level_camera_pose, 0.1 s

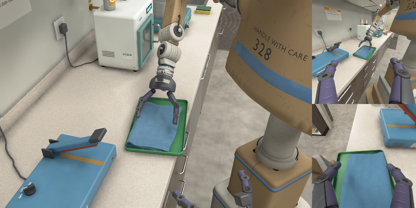R -1 681 809, -19 67 -72, -97 0 26, 114, tips 0 -66 146, 0 65 147. L 111 524 402, -27 20 94, 96 -7 29, 126, tips 0 75 146, 0 -74 147. Camera 765, 0 61 79, 100 0 0
R500670452481567428403500526114t500500500i500500500 L528631350473520594596493529126t500500500i500500500

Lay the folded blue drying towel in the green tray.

R500670452480567428403500526110t500507500i500494500 L528631350473520594596494529126
